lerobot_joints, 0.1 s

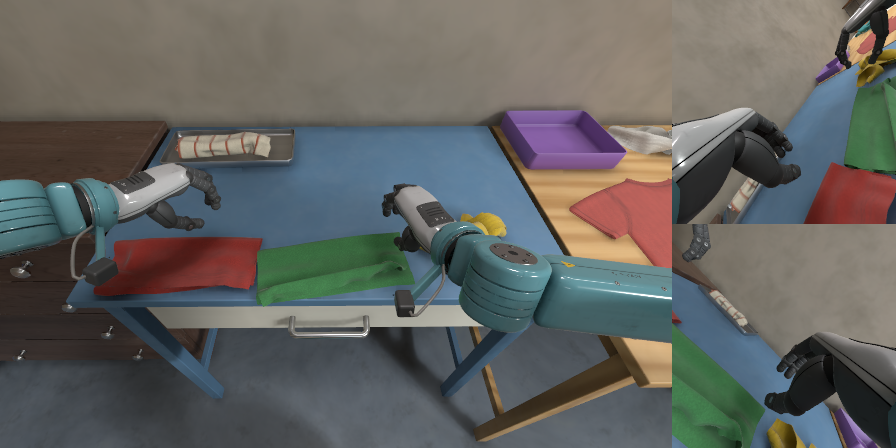R joints 69 45 -81 133 -1 -73 78, 519 -96 886, 48 13 -87, 84 23 50, 36, tips 15 22 125, 21 72 126, 4 72 125. L joints 103 73 -108 125 34 -22 53, 529 211 906, 35 -24 -91, -74 52 -42, 22, tips 15 -28 125, 21 -65 125, 4 -66 125. Torso joints 219. Base. Head 0 49. Camera 184 0 1270, 66 0 -75, 0 -100 0
{"right_j1.pos": 69.0, "right_j2.pos": 45.4, "right_j3.pos": -81.1, "right_j4.pos": 133.0, "right_j5.pos": -1.1, "right_j6.pos": -73.0, "right_j7.pos": 77.6, "right_grip.pos": 37, "right_thumb_x.pos": 15.2, "right_thumb_y.pos": 21.5, "right_thumb_z.pos": 124.6, "right_index_x.pos": 21.3, "right_index_y.pos": 71.9, "right_index_z.pos": 125.7, "right_middle_x.pos": 4.0, "right_middle_y.pos": 72.3, "right_middle_z.pos": 125.2, "left_j1.pos": 103.2, "left_j2.pos": 73.3, "left_j3.pos": -108.1, "left_j4.pos": 124.9, "left_j5.pos": 33.6, "left_j6.pos": -21.6, "left_j7.pos": 53.4, "left_grip.pos": 23, "left_thumb_x.pos": 15.0, "left_thumb_y.pos": -28.4, "left_thumb_z.pos": 124.5, "left_index_x.pos": 21.2, "left_index_y.pos": -65.1, "left_index_z.pos": 125.0, "left_middle_x.pos": 4.3, "left_middle_y.pos": -65.8, "left_middle_z.pos": 125.3, "t1.pos": 219.4, "forward.pos": 0.0, "left.pos": 0.0, "turn_left.pos": 0.0, "pan.pos": 0.1, "tilt.pos": 48.7}

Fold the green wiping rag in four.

{"right_j1.pos": 69.9, "right_j2.pos": 44.8, "right_j3.pos": -81.3, "right_j4.pos": 132.5, "right_j5.pos": 1.7, "right_j6.pos": -74.1, "right_j7.pos": 77.3, "right_grip.pos": 30, "right_thumb_x.pos": 15.2, "right_thumb_y.pos": 27.2, "right_thumb_z.pos": 124.0, "right_index_x.pos": 21.3, "right_index_y.pos": 67.1, "right_index_z.pos": 125.2, "right_middle_x.pos": 4.0, "right_middle_y.pos": 70.8, "right_middle_z.pos": 125.2, "left_j1.pos": 103.4, "left_j2.pos": 73.4, "left_j3.pos": -108.1, "left_j4.pos": 125.0, "left_j5.pos": 33.7, "left_j6.pos": -21.7, "left_j7.pos": 53.3, "left_grip.pos": 23, "left_thumb_x.pos": 14.9, "left_thumb_y.pos": -28.4, "left_thumb_z.pos": 124.6, "left_index_x.pos": 21.2, "left_index_y.pos": -65.5, "left_index_z.pos": 125.1, "left_middle_x.pos": 4.2, "left_middle_y.pos": -66.0, "left_middle_z.pos": 124.9, "t1.pos": 218.6, "forward.pos": 0.2, "left.pos": 0.0, "turn_left.pos": 0.0, "pan.pos": 0.1, "tilt.pos": 48.6}
